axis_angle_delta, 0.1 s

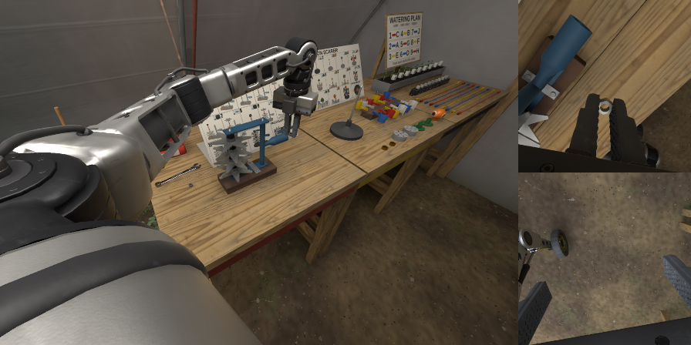R 160 -553 1091, 0 0 -100, 0 -100 0, 110. L 553 338 982, 1 0 -100, 21 -98 1, 12. Base. Head 42 43. Camera 101 56 1298, 54 50 -68, 68 -74 0

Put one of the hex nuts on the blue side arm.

right position: 0.0 0.0 0.0
left position: -0.9 2.1 3.0; rotation: 0.02 0.01 1.00 25.5; gripper: 0.0
base: 0.0 0.0 0.0
head: -0.1 0.0
